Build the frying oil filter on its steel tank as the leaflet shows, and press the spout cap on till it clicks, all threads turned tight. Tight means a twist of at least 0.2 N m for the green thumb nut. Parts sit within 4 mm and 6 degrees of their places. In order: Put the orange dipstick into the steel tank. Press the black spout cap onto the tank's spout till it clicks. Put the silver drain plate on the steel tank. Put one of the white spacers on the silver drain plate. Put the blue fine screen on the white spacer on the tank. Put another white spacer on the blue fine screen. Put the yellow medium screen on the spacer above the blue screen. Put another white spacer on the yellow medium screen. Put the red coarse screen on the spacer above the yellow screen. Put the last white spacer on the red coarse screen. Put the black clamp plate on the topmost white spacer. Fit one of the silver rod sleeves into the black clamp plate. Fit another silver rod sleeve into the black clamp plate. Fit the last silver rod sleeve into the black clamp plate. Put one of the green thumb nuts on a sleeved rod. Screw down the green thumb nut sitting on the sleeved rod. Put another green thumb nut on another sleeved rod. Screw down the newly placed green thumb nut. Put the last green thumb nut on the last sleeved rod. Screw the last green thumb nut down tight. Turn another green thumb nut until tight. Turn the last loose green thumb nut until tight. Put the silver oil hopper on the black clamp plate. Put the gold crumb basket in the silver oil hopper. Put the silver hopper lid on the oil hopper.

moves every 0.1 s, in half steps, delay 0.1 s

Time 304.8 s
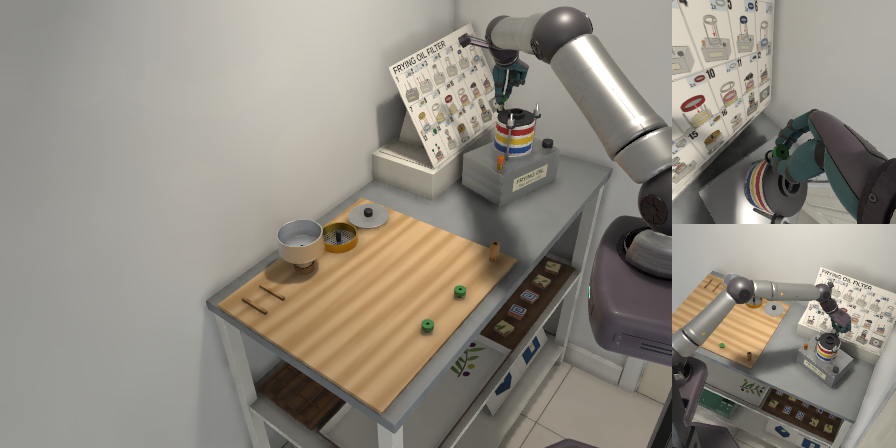C536 R599663612499600500559501581018t518530624i524561625m506564625r490540558l478541553e593587501

R504496494500578498500
R504496494500564498500t499509498i499495499m500495498r500501500
R503496492498542498500t500502500i500499500m500499500r500500501l500500501
R501496492498512498500t500499500i500502500m500502500r500499501
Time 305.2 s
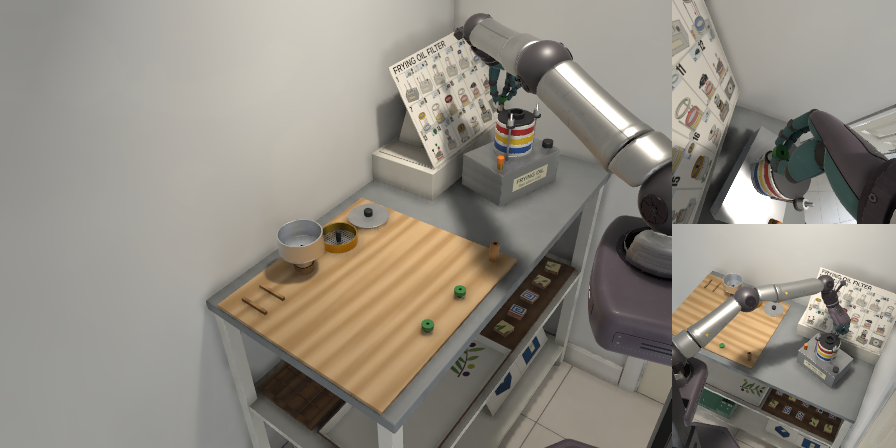C536 R600663612500600501589500546018t518529624i524561625m506564625r490541557l478541551e590603507

R502496494498478500500t500497500i500504500m500504500
R502496494500452500500t500497500i500505500m500505500
R500498494500436500500i500503500
R500500494500424500500t499499500i500503500r500500502l500500501
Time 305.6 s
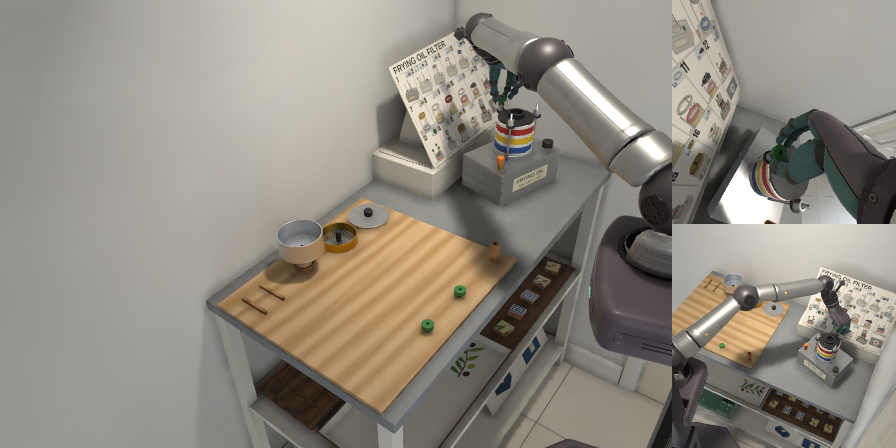C536 R600663611500600500582500557027t518525625i524566625m506568626r490540558l478541552e589602506

R498500496500402502500t498499500i500502500r500499503l500500503
R500500496500384502500i500502501r500501504l501498505
R500498496500374502500t498499500r500500504l501499503
R500498496502374500500i500501500
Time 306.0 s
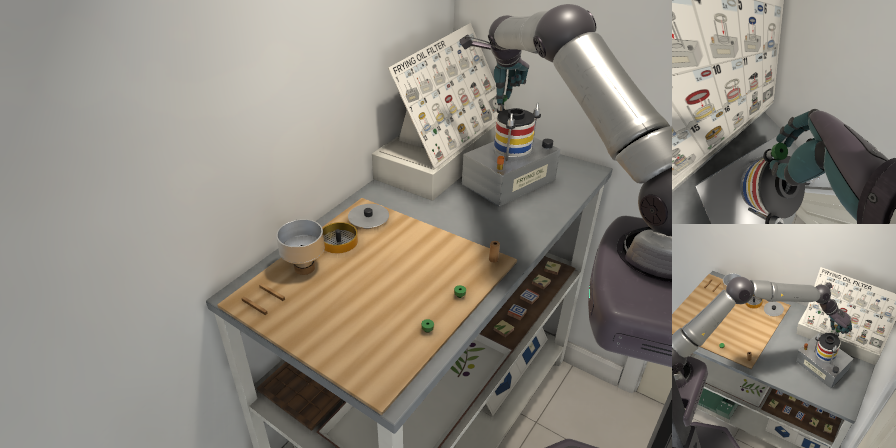C536 R600664611500600498537502593030t517524625i524569626m506569626r490540561l478540556e594586501

R498496498504376502500r500500502l500500502
R498492498504376502500t499502500i500498500m500498500r500500503l500499503
R498488500502376504500t499506500i500495500m500494500
R500488500502378504500
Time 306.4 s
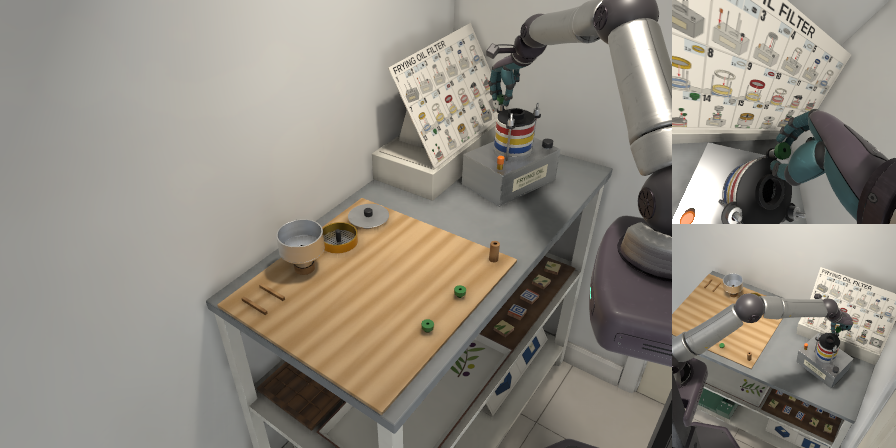C536 R599664611502600498456502590026t515526625i524567626m506568626r490540566l478539559e626584505

R504490500502394506500t500505500i499494500m500500499
R506494498502432504500t500502499i499499500m500498499
R506496498502484504500t500509498i499497499m500495499r500500499l501500499
R504496498500546502500t499515496i499495498m500492498r500500497l501500497
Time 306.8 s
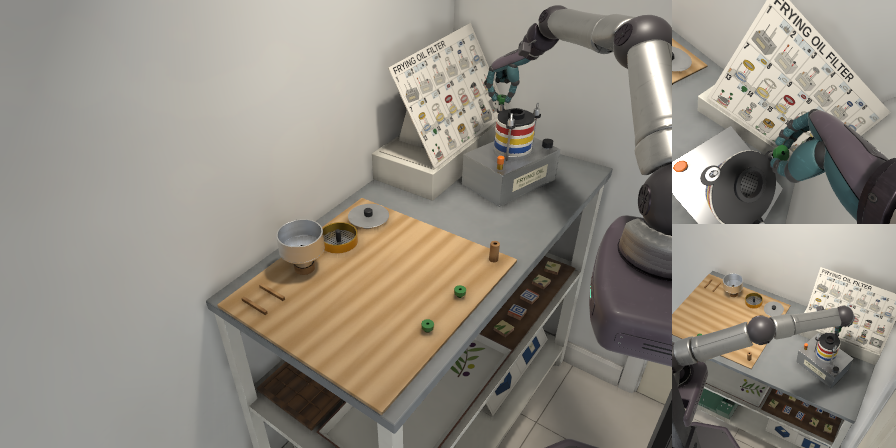C536 R599663611501600500421501562020t517528625i523563625m506565625r490540566l478539559e634596510

R502498498500590500500t500517495i499493498m500492497
R502498498500614500500r500500497l501500497
R504498498502620500500t501517494i499493498m499490496r500500497
R506498498502620500500r500500497l500500498
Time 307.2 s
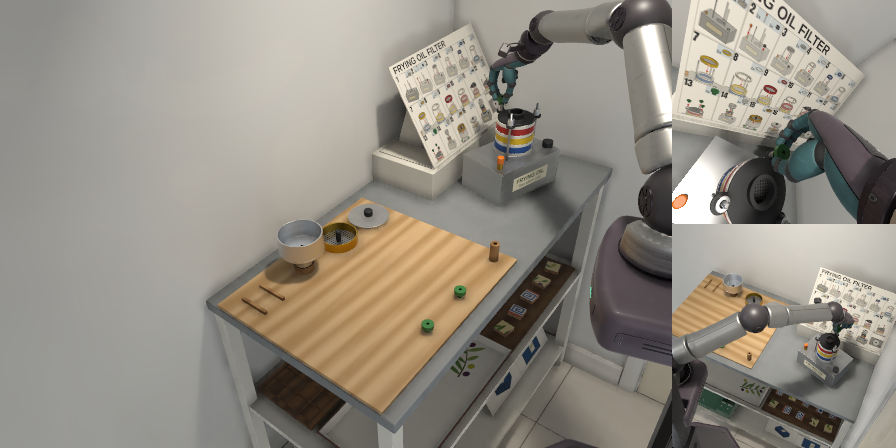C536 R599664611500600499469501595017t516531624i523562625m507564625r490540562l479539556e623582504

R506498498502620500500t501516495r500500497l500500498
R508496497500624498500
R508496497500630498500r500501497l500501498
R506494496500624496500
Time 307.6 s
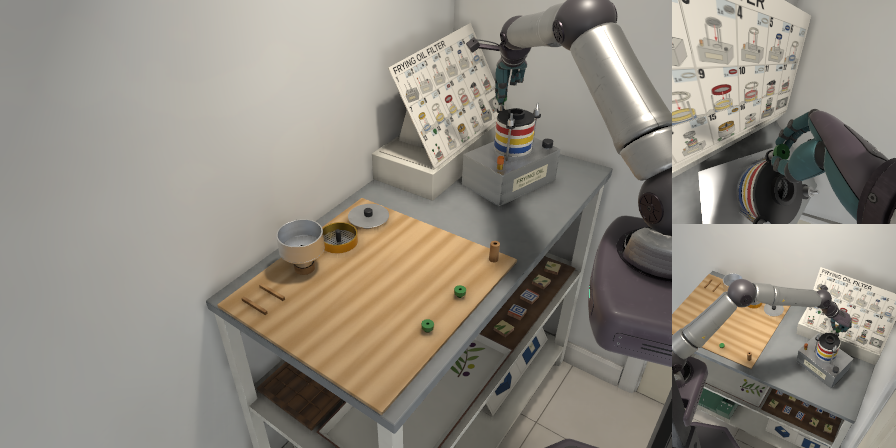C536 R599664611498600499531501595017t518531624i523562625m506564625r491540559l479539554e602582501

R506494494502606496500
R504496494500588496500t498516495r499501499l500501499
R504496494500576498500
R503496492498558498500t499508498i500497499m500496499
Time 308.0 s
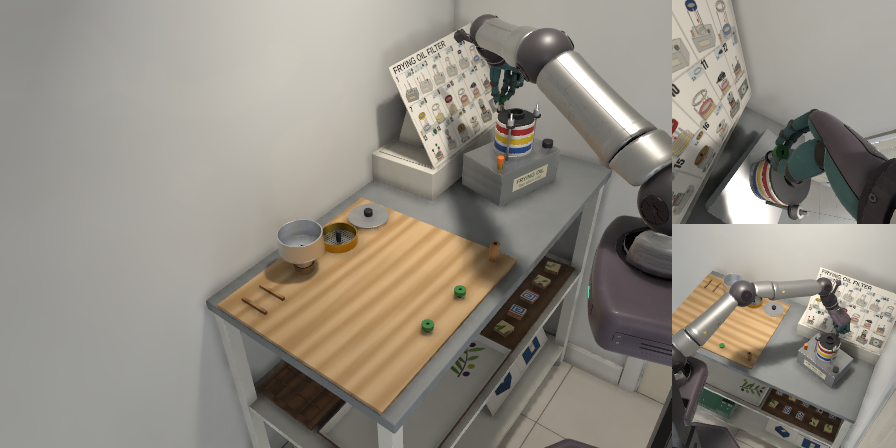C536 R599663612499600501580500560017t518530624i523562625m506563625r490541557l479541552e588597504

R503496492498534498500t501500500i500501500m500501500r501499500l500499501
R503496492498502498500t501498500i500503500m500502500
R503496492498470500500t501497500i500505500m500504500
R502498494498446500500t499496499i500506500m500505500r500499502l500500502
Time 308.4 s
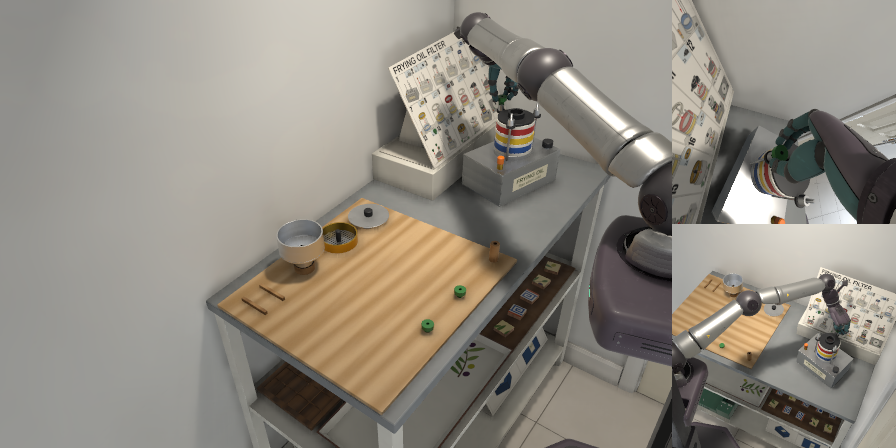C536 R600663612500600500588500548023t519526625i524564625m506566625r491540557l478540553e590605507

R500500494500434500500t497496499i500505500m500504500r499501505l501499504
R500502494500418500500t496497499r499501505l501499503
R500500496500396500500t497500500r500499503l500500502
R500500494500380502500r500499503l500500502
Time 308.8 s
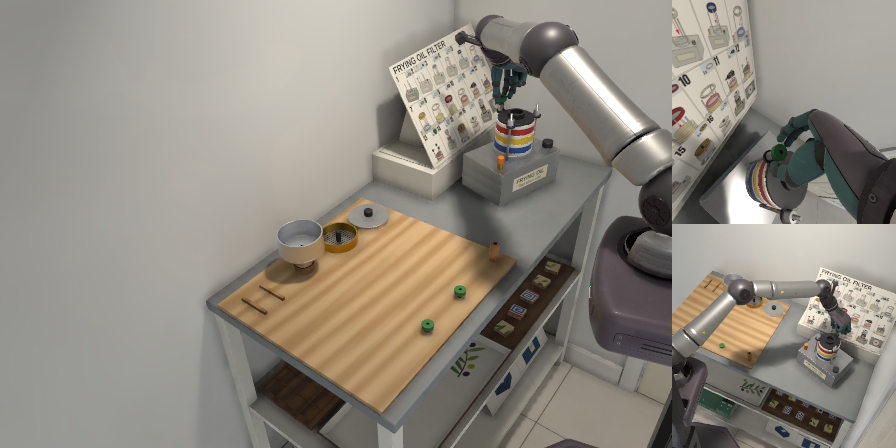C536 R600663611500600499563501578031t516523624i524569625m506569625r490541562l479539556e589593502

R500498496500374502500r500500502e643428501
R498498496502376502500r500501503l500500502
R498494498504376502500r500500502l500500502
R498492498504378502500t500504500i500496500m500495500
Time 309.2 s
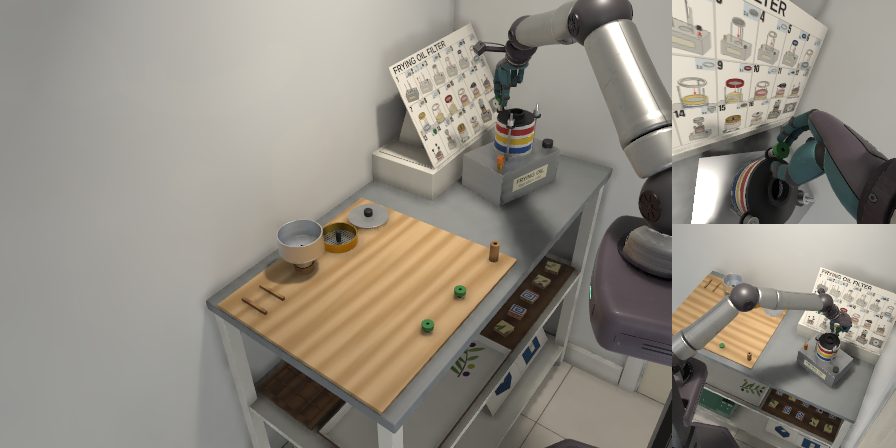C536 R600664611501600498495502600030t515524624i524569625m506569625r490540565l478539558e608581501

R500488500502378504500r500500501
R502490502502378504500t500504500i500496500m500495500
R506492500500404504500t500504500i500496500m500500499
R508496497500444504500t500499500i500496500
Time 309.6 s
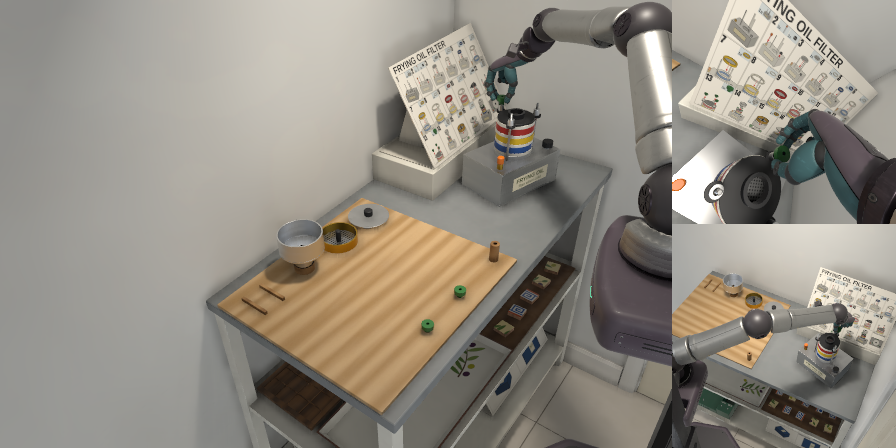C536 R599663611502600499430502572023t516526624i524565625m506565626r490540566l478539560e632590507

R508496495500478504500t499501500i500501500m500499500
Rt500508498i500499499m500495499r500500499l501500499
Rt501513497i499496499m500493498r500500497l501500497
Rt500507499i500498500m500495499
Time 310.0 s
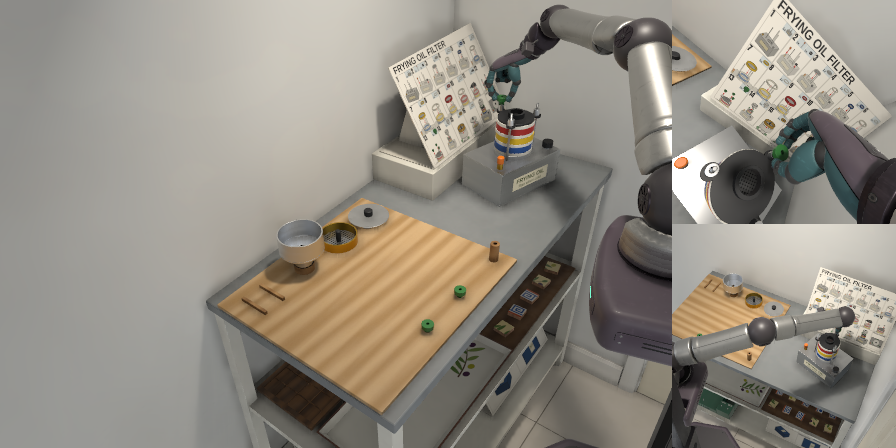C536 R599663611500600500420500560020t515529624i524563625m506565625r490540566l479539559e635598511

R502498498t500507498i500498499m499494498r500500497l501500497
Rt500508498i499497499m499493498r500500497
Rt500509497i499496499r500500497l500500498
R502498498500510500500t500511497i499495499m500492497r500500497l500500498
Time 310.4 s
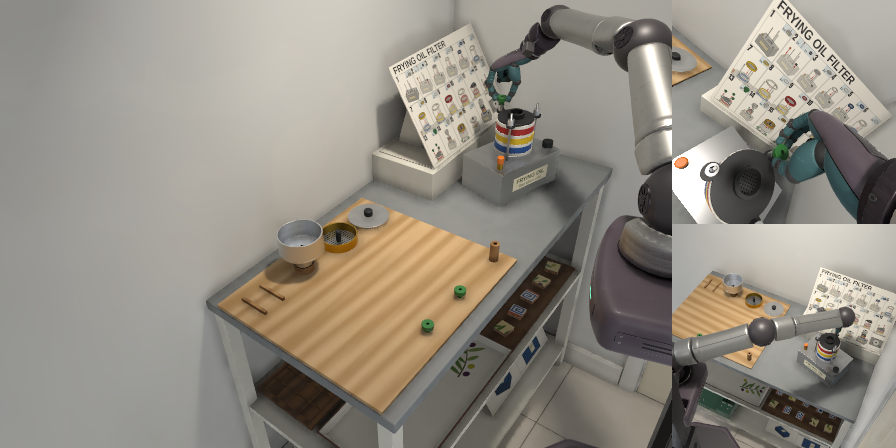C536 R599663611500600500420500560019t515529624i523563625m506564625r491540561l479539555e635598511

R500498498500546500500r500500497l500500498
R500498496500586498500l500501498
R502500496500610498500t500512497r499501498l500501498
R504500496502620500500t501513497
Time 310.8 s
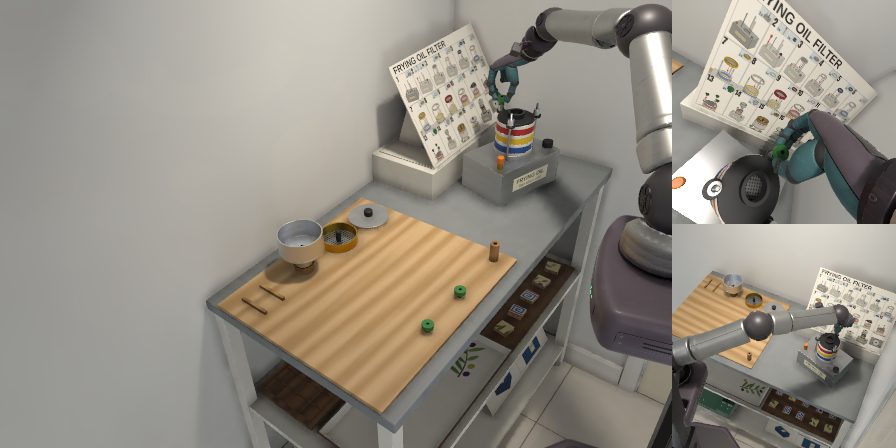C536 R599663611501600499442501581018t515529624i523562625m506564625r491540558l479540553e633591508

R504500496502620500500t502514496i499495499m500491497r500501499l500501499
R506500496502620500500t502515495i499494498m500490496r500501499
R504500496500624498500i499493498m500489496l500501499
R504498496500630498500t501514496r500501499
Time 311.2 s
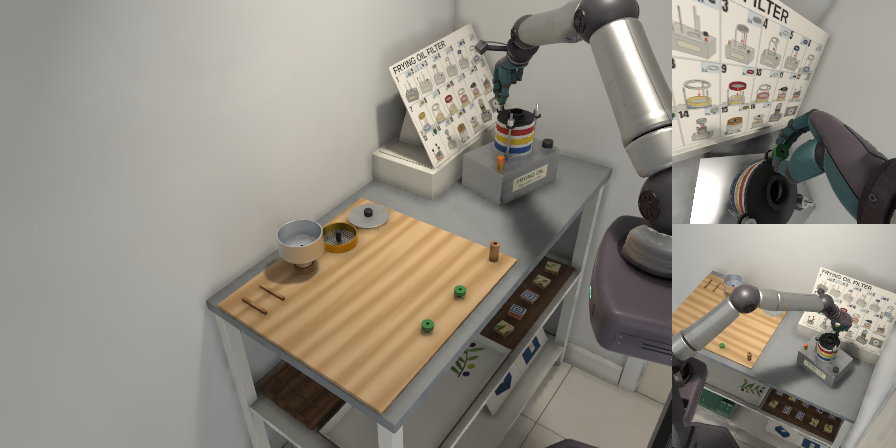C536 R599663611499600499509501600018t516531624i524563625m507565625r490541557l478541552e611580501

R504496496502626496500t500514496r500501499
R502496496502610496500
R502498496500592496500
R502498496500580498500
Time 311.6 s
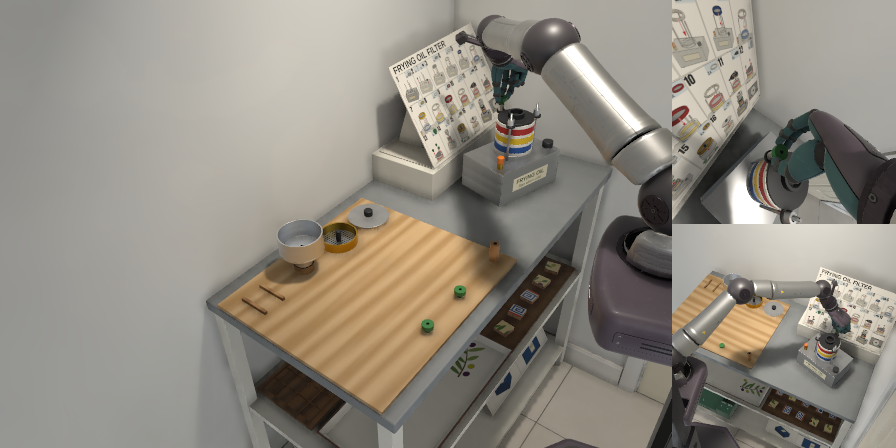C536 R600663612499600500572501570018t517529624i524562625m507563625r490542556l478542551e589592502

R502498494500562498500t499508498i499497499m499495499
R501498492500538500500t500501500i500501500m500501500
R502498494500504500500t500498500i500503500m500502500
R502498494500470500500t500496500i500504500m501504500
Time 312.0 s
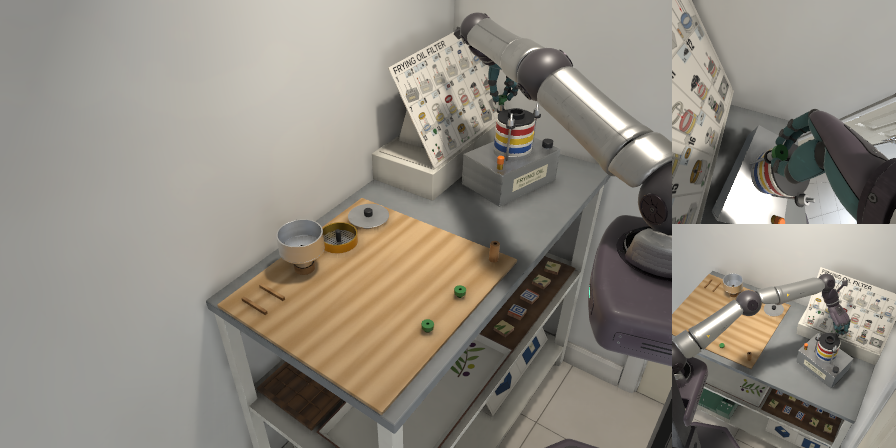C536 R600663612500600500591500542021t517528624i524563625m507565625r490542556l478542551e591608509

R502498494500446500500i500504500m500504500
R500498494500436500500
R498498496500422500500i500503500m500502500r500499502l500499502
R500500498500398500500t499499500r500498506l501498505
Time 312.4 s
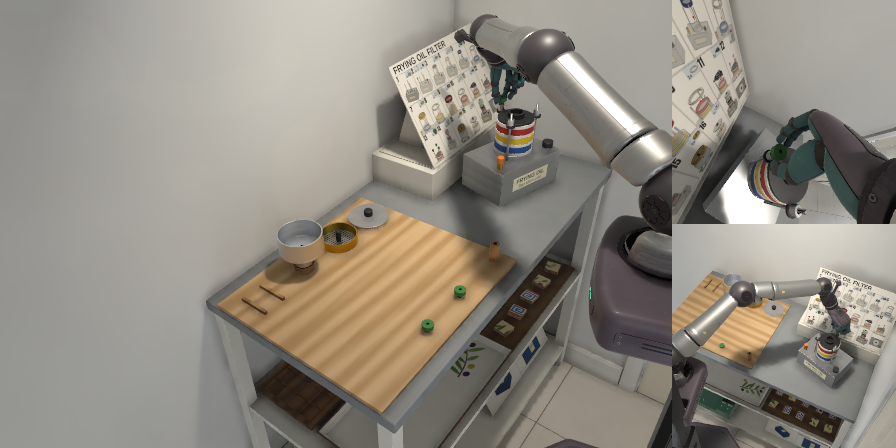C536 R600663611500600500574500567028t517525624i524567625m507569625r490542556l478541551e588597504

R500500496500380502500m500501500r500499506l500499504
R502498494500374502500r500500503
R500496496502376502500t499500500r500500502l500500502
R498494498504376502500r500500502
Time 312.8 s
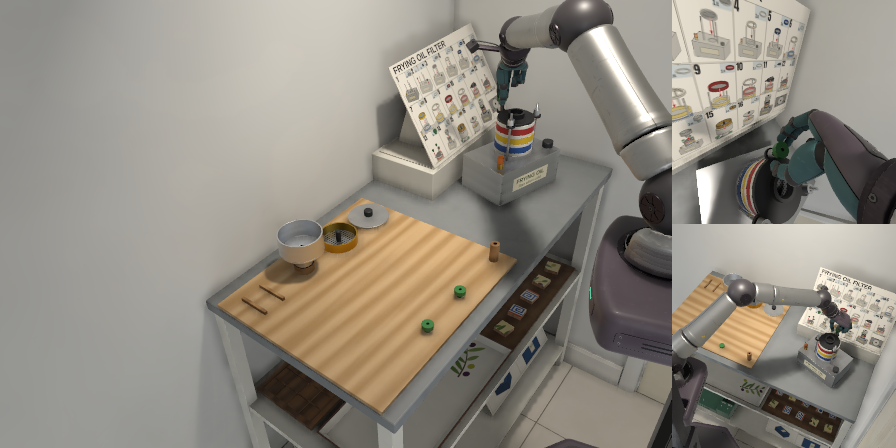C536 R600664611500600498515502599030t516524624i524569625m507570625r490540562l478540555e601582501

R498492500504378502500t499504500i500498501m499496500r500500504l501499504
R500488500502378504500t500505500i500496501m499495500
R502488500502378504500t500505500i500495500m500495500
R506490500502400504500t500504500i500493500m500501500
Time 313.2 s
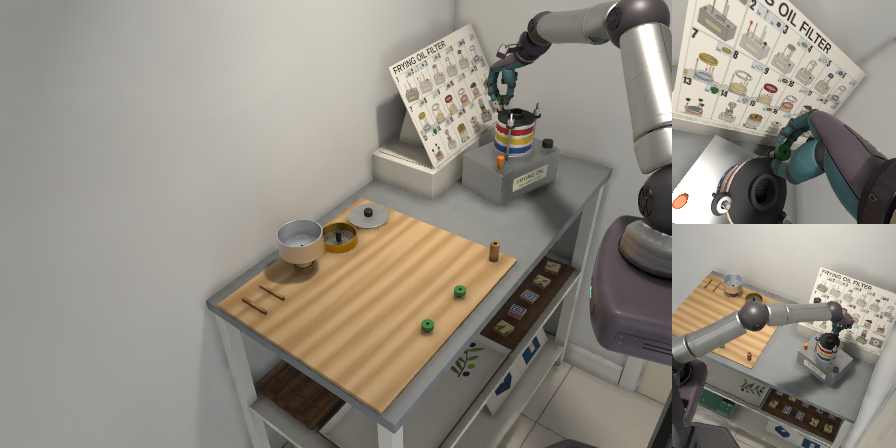C536 R599664611502600499438502578022t515528624i524566626m506565626r490540566l479539560e631589507

R508494497502440504500t500501500i500498500m500499500
R506496498500498504500t499507498i499497499m500496499r500500499l500500499
R502498498498556502500t499514496i499495498m500492497r500500497l500500497
R502498498500598502500t500517495i499492497m500492497
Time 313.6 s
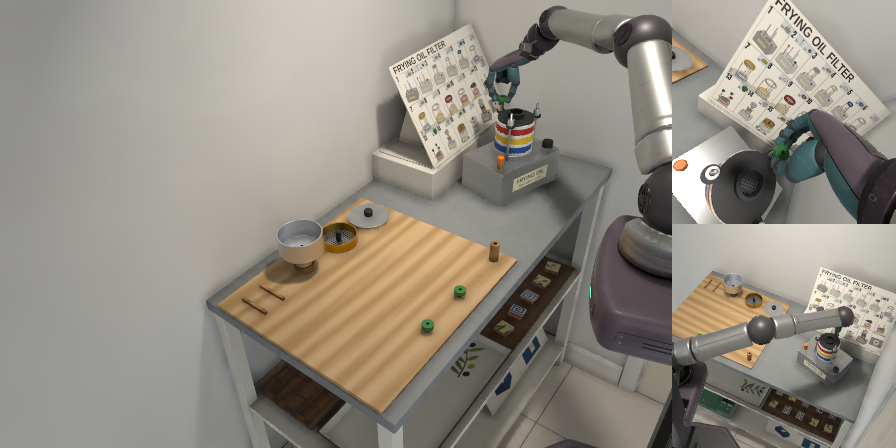C536 R599664611501600500424501565019t517529624i523562625m506564625r490540566l479539559e634596510

R502498498500616500500t500511497i499495499m500495498r500500497l501500497
R504498498502620500500i499496499r500500497
R506498498502620500500t502512496i499495498m499493497l501501498
R506498498502622498500t502514496i499494498m499491497r500500497l500500498
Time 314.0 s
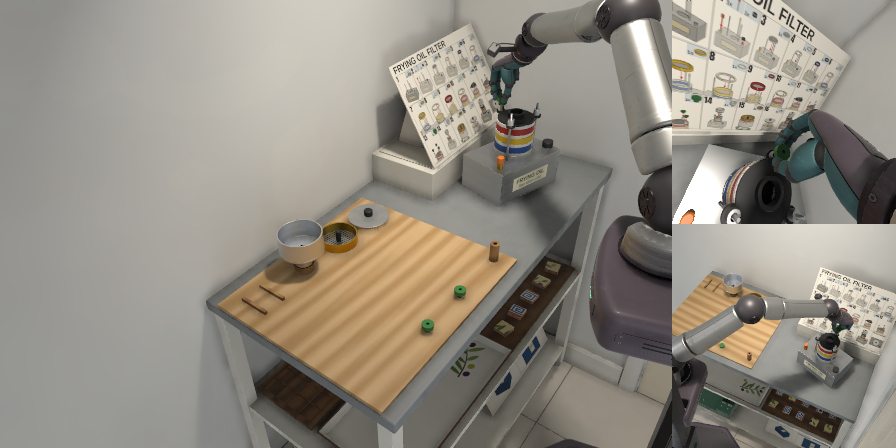C536 R599664611500600499481501598018t515530624i523562625m507565625r491540562l479539555e622582503

R508496497502626498500i499493498l500500498
R506494498500630496500r499500497l500500498
R506494496502620496500i499492497l500501498
R504494496502602496500
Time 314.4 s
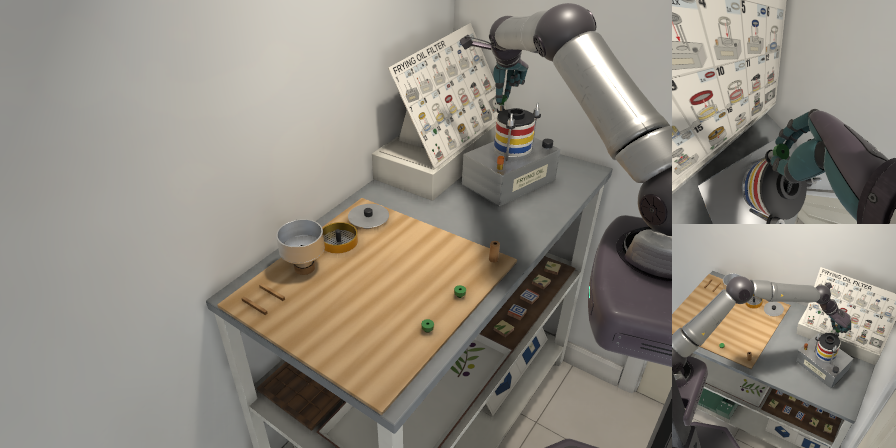C536 R599664612499600499552502585017t518530624i524562625m506564625r490540558l479540553e594586501

R504494494502586498500t498514495m500493497r500501499l500501499
R504496494500574498500t499512497i499495499m500495498
R503496492498552498500t500505499i500498500m500498499
R503496492t501499500i500501500m500501500r500499501l500499500
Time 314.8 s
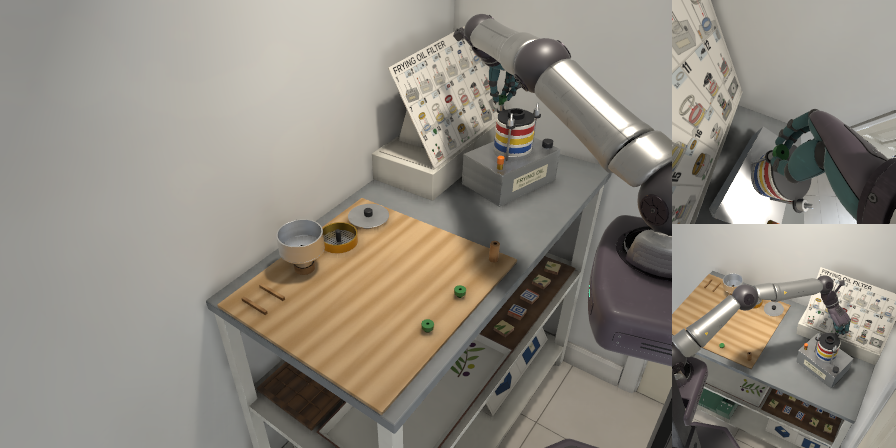C536 R600664612500600501589500546018t518529624i524562625m506563625r490541557l478541552e590606508

R504496494498492500500t501498500i500503500m500503500
R502496494500462500500t500496500i500505500m500505500
R500498494500442500500
R500498494500432500500i500503500
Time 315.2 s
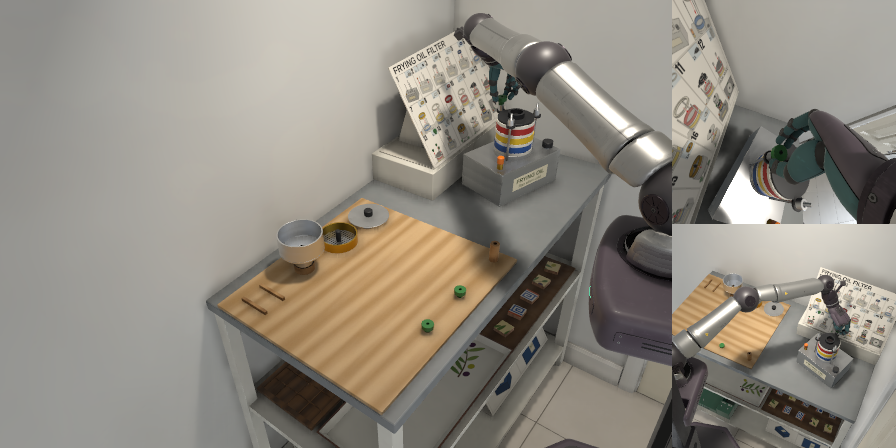C536 R600663611500600500584500554026t519525625i524566625m506567625r490540558l478540552e589604507

R500500496500412500500t499499500i500502500m500501500r500500501l501500501
R500500496500388502500t498500500i500502500m500501500r500500503l501500503e570400476
R500500496500376502500t498500500r500500504
R500498496500372502500t498500500r500500502l500499505
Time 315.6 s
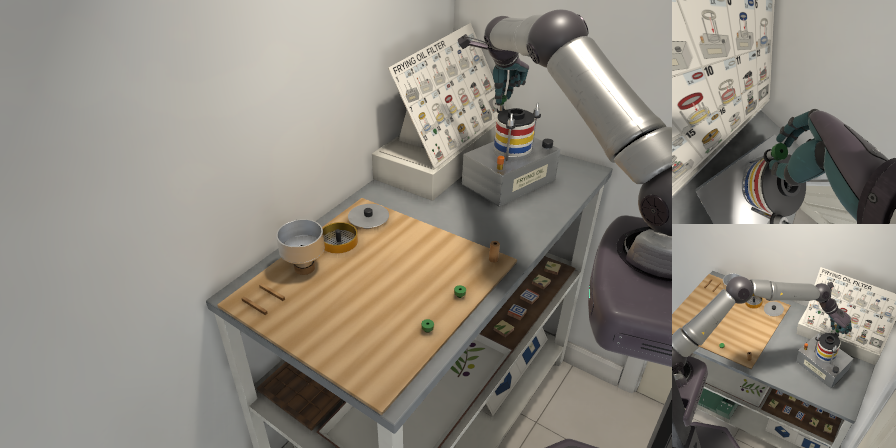C536 R600664611500600498535502594029t517524625i524569625m506569625r490540561l479540554e597584500

R498496496502376502500r500500502
R498492498504376502500r500500502l500500504
R498490500504378504500t499506500i499495500m500495500r500500504
R500488500502378504500
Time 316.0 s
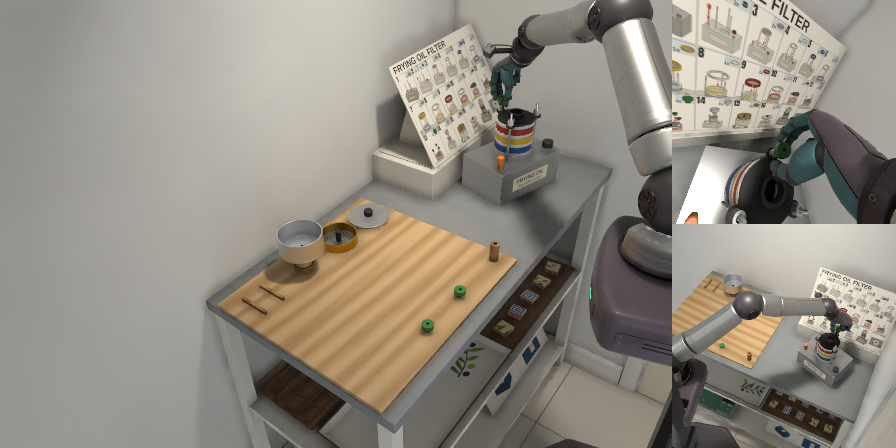C536 R599664611501600498472502596029t516524625i524569625m506569625r490540563l478539559e618581503

R502490500502382504500t499505500i500495500m500495500
R506492500502416504500t500500499i500495500m500499500
R508494499502460504500t499507498i500499499m500498499r500501500
R506496498500524502500t500514496i499497499m500495498r500500498l500500497
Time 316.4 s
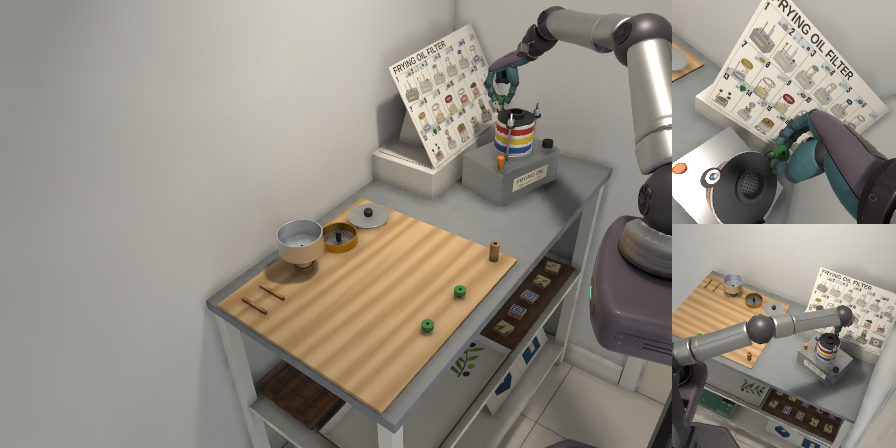C536 R599664611501600500422501563022t517527625i524562625m506565625r490540566l478539559e634595510

R504496498500576502500t500519495i499494498m500493497r500500497l501500497
R502496498500608502500r500500497
R504498498500618502500i499493498m499492497r500500497l501501498
R504498498502620500500m499491497r500500497l501501498
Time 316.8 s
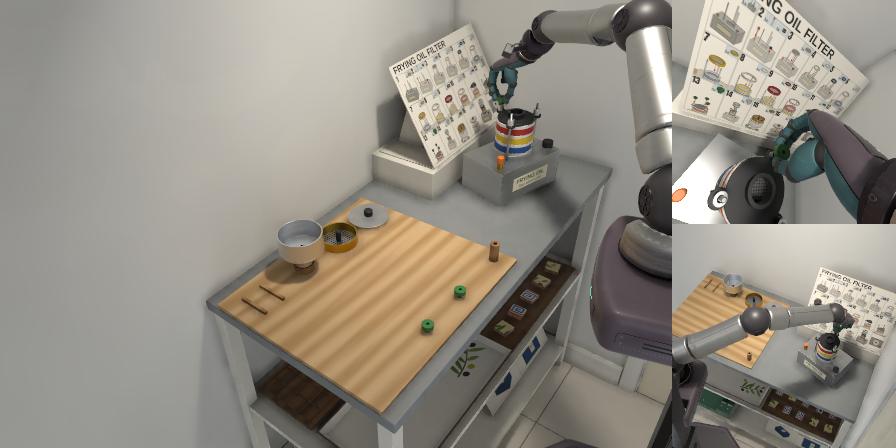C536 R599664611500600499454501589018t515530624i524562625m507565625r490540563l479539557e630587506

R506496498502620500500r500500497l500500498
R508496497502622498500r500500497l500500498
R508494497500628498500
R506494498500628496500t502515495i499492497r500501498l500501498
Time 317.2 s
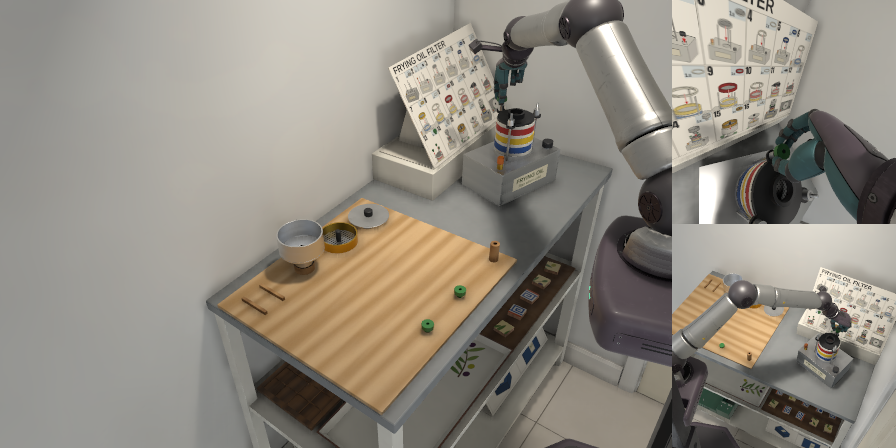C536 R599664611498600499523501597018t516531624i524563625m506565625r490540559l479540554e605581501

R506494496502614496500
R504494496502596496500
R504494496500582498500i498493498r499501499l500501499
R504496494500566498500t500510497i499496499m500496498r500501499
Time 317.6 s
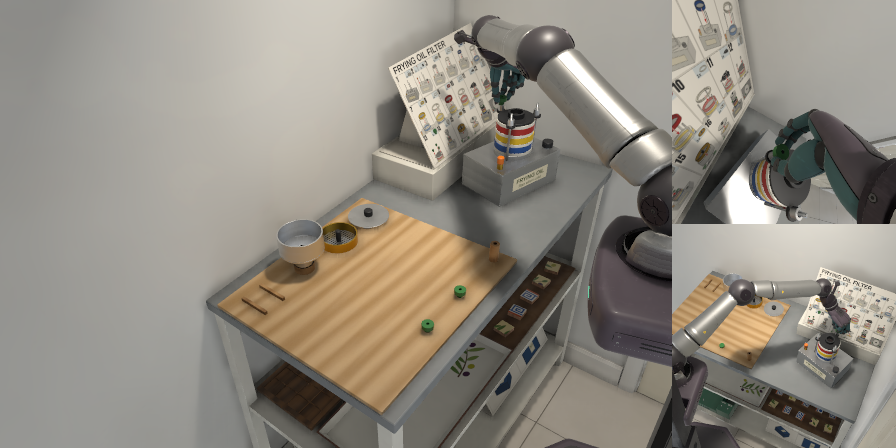C536 R599664612499600500581500558018t517530624i524562625m506563625r490541558l479541552e588600505

R503496492500542498500t500502500i500499500m500499500r500499500l500499500
R503496492498522498500t500499500i501502500m500502500r500499501l500499501
R503496492498508500500t500497500i500504500m500504500
Rt500497500i500505500m500505500
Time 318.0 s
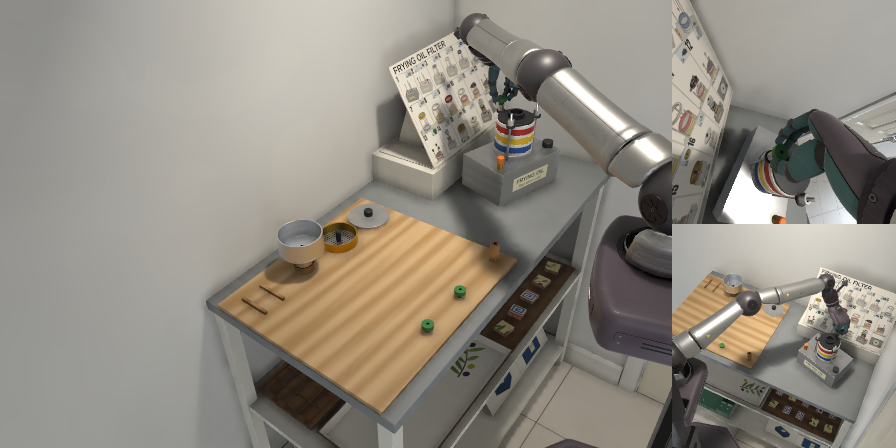C536 R600663611500600501591499542022t517527625i525563625m506565625r490540558l478541552e591608509

hold
hold
Rt499499500i500501500r500500502l500500502
Ri499501500m500501500l501498503
Rt498499499i499501500r500501504l501498503
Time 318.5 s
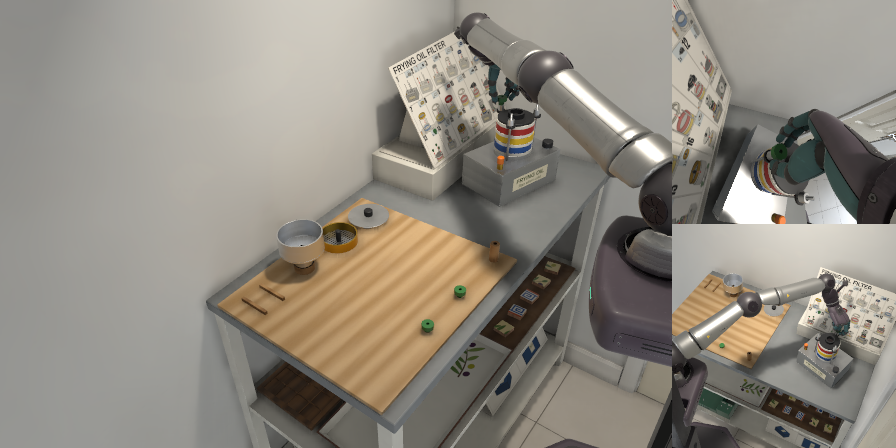C536 R600663611500600500591500541028t517525625i525568625m506569625r490540559l478541553e592609509

R502498498500492500500r500500504l501499503
R502498498500470500500i500501500r500500504
R502496498500450500500t499500500r500499503l500500502
R500496494500438500500r500500502l500500502
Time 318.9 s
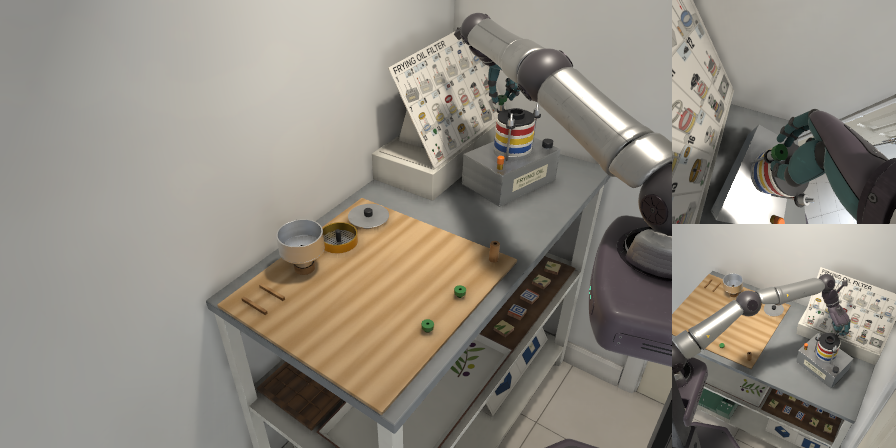C536 R600664612500600500589500546030t515524624i524569625m506570625r490540563l479539557e590607508

R500496494502426500500r500500502
R502498496500404500500l500500501
R502500496500384502500l500500501
R502500496500374502500
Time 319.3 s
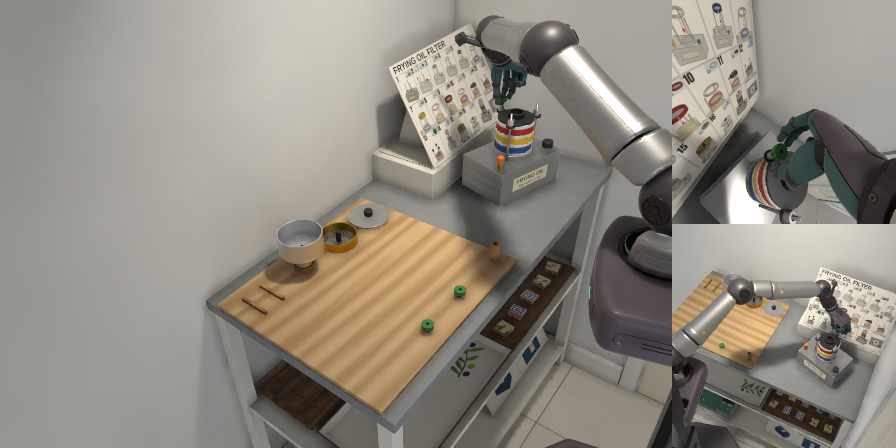C536 R600664611500600499561501580030t515524624i524570625m506570625r490540566l479539559e590591501

R500498496502374502500
R498494498504376502500e678484520
R498490498504378502500m500499500
R500488500502378504500t500504500i500496500m500495500
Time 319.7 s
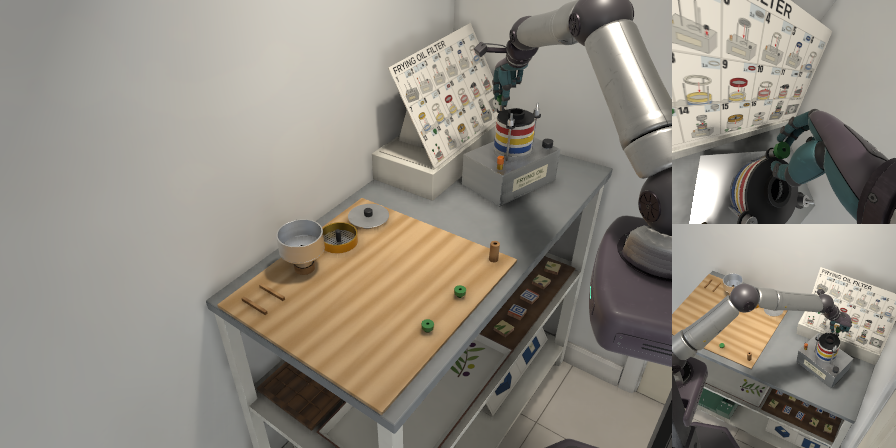C536 R599665611501600498491502600030t515524624i524570625m506570625r490540566l479539560e613581502

R504488500502378504500
R508492499502394506500t500504500i500496500m500495500
R510494499502434506500t500499500i500496500m500495500
R508496497500486504500i500496500
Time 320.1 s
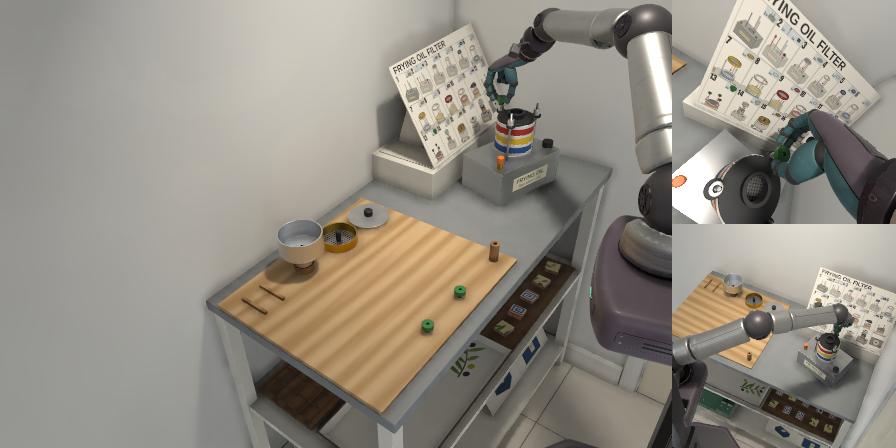C536 R599664611501600500424501565023t515526624i524565625m506565626r490540566l479539560e634596510

R504498498498546502500t500501500i500501500m500499499
R502498496498590500500t500507499i500499500m500497498r500500499l500500499
R504500494500614500500t501511498i499497499m500495498r500500497l501500497
R504500494502620500500t502513497i499495499m500493498
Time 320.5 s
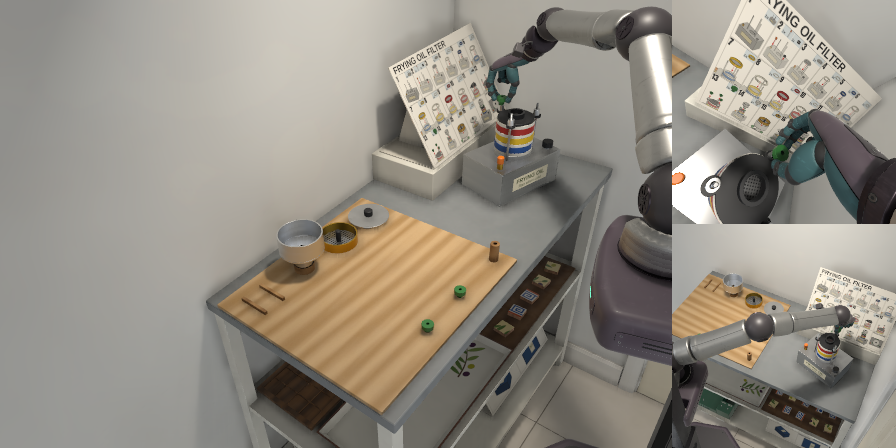C536 R599664611500600499437501578022t515527624i524564625m506564625r490540566l479539559e633590507

R504498496502622500500t503512497i499494498m500492497r500500497l501501497
R504498498502622500500t503513496i499493498m500490496r500500497l501501497
R504498498500626498500t502513496i499492497r500500497
R504496498502630498500m499490496r500500497l500500498
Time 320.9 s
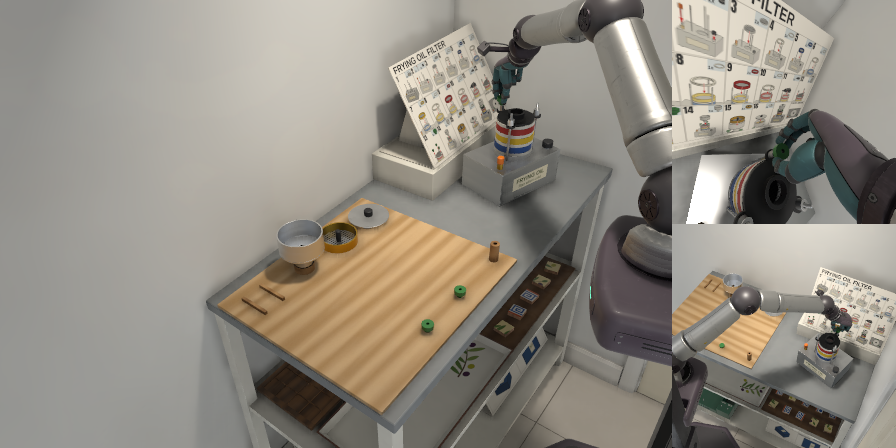C536 R599664611499600499503501600019t515530624i524564625m507564625r490540562l479540555e609580501

R502494496502624496500r500500497l500500498
R502494496502606496500
R502494496502588496500i498493498m500492497r499501498l500501498
R502494496500578498500t500512496m500493497
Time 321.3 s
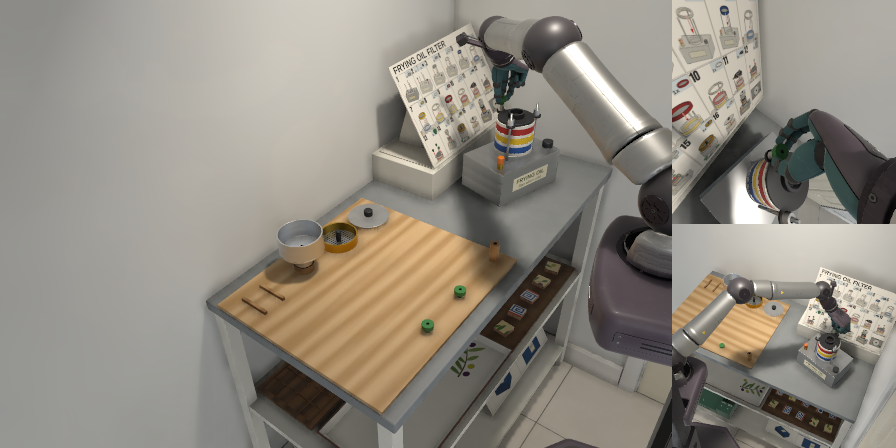C536 R600664611499600499569501573018t516530624i524563625m506563625r491540559l479540553e589593502

R502496494500558498500t500506498i499497499m500497499r500500499l500501500
R502496494500532500500t501500500i501501500m500501500r501499501l500499501
R502494494500496500500t500498500i501503500m500503500l500499501
R502496496500466500500t500497500i500504500m500504500
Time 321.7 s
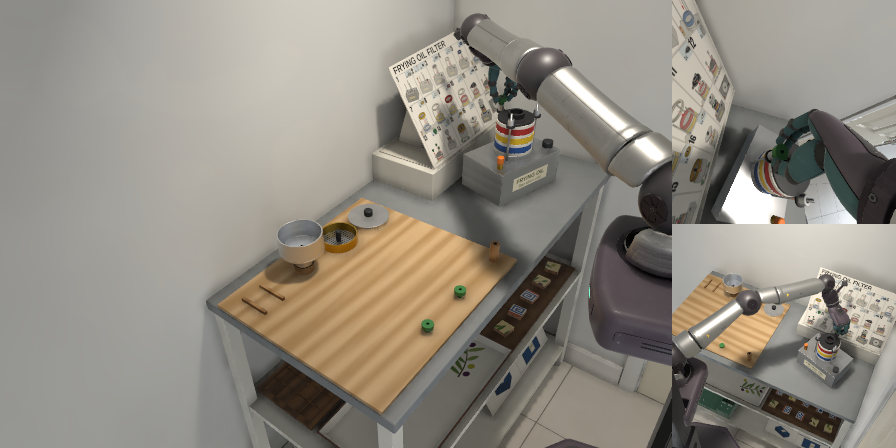C536 R600664611500600500590500543020t516528624i524564625m506563625r490540558l479541552e591608509

R500496496500444500500
R500500496500434500500i500502500m500504500r500500501l501500501
R500500496500418502500i500501500r499500503l500500502
R502500496500394502500t499499500i500501500l500501504
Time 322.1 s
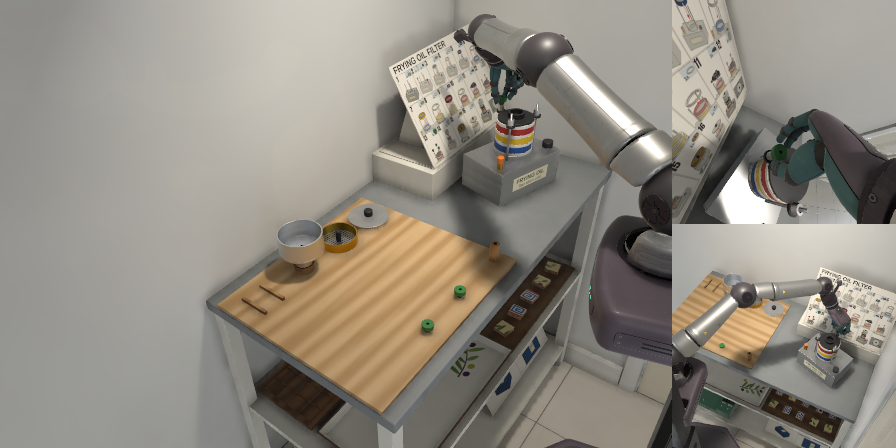C536 R600663611500600499576500565027t516525624i524568625m506567625r491540559l479540553e588597504

R502498496500378502500l500500504
R500498496502374500500i500501500r500500502l500500503
R498496496504376502500t500504500i500497500m500496500r500501504l500499503
R498494498504376502500r500501504
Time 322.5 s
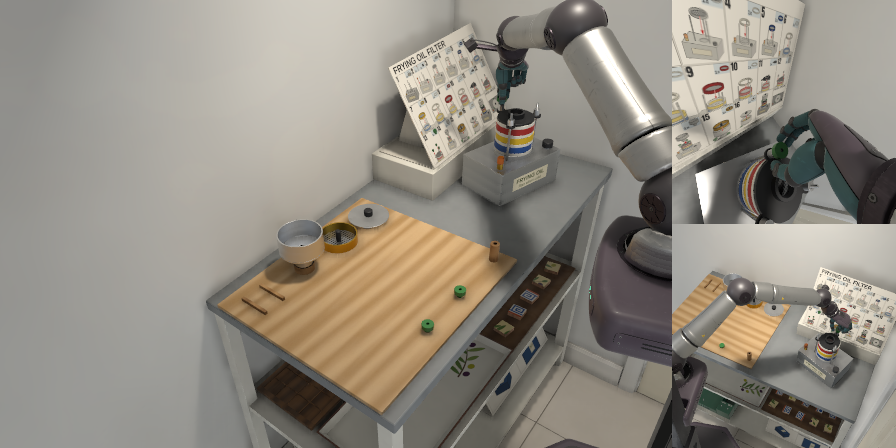C536 R600664611500600498520502598029t515524624i524569625m506569625r490539562l479540557e601582501

R500490498504384504500m500496500
R502488500504420504500t500503500i500497500m500501500
R502490500502466504500i500497501
R500496498500528502500t499500500i500501500
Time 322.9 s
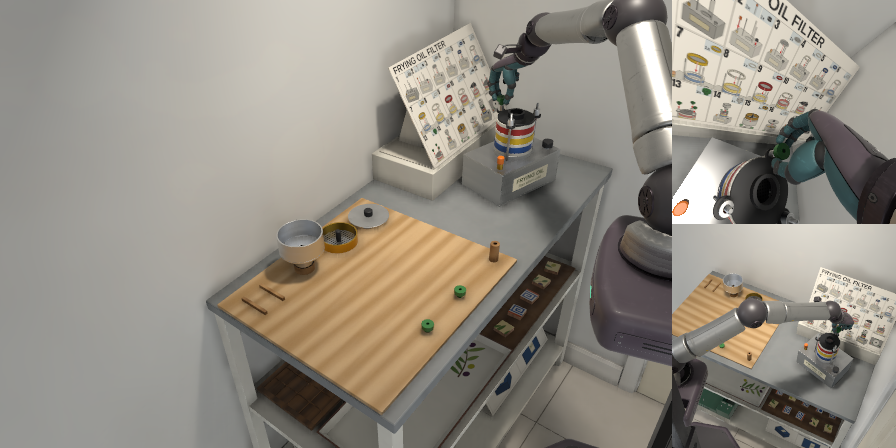C536 R600664611501600499456501590022t516528624i524566625m506566625r490540566l478539559e627584505

R500500496500576502500t500504499i499499499m500496499r500500499
R500498496500606500500t501509498i499497499m500494499r500500497l501500497
R502496498502616500500t501510497i499495499m500494498
R504494500502622500500t501510497i499495499m500493498r500500497
